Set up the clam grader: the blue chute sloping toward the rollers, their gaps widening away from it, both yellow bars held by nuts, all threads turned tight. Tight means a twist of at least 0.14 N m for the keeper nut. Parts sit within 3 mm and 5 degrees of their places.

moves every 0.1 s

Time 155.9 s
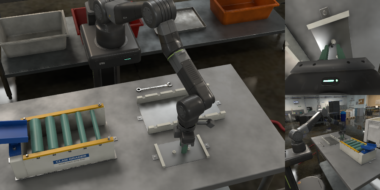C545 R544790466500600500509500400026e516680538

hold
hold
R499499501500500500474
hold
hold
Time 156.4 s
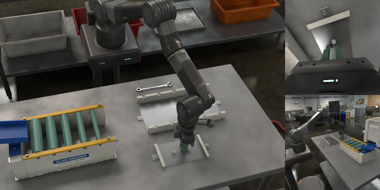C545 R544790466500600500509500400012e516680538

hold
R499498500
R499491500500499500500
R498482500500497500500
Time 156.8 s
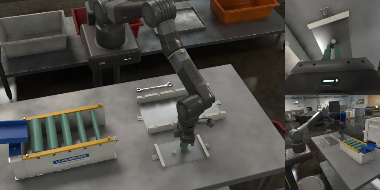C545 R544788466500600500510500400012e516679538

R495474500500493500500
R490472500500487500500
R484476499500477500500
R479481498500468500500
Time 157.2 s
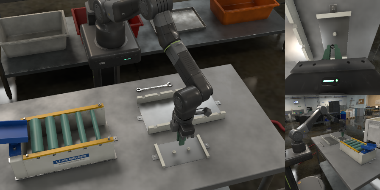C545 R539778465500600500535500406012e512672540

R475484497500461500500
R472485497500456500500
R471486497500454500500
R471486497500455501500
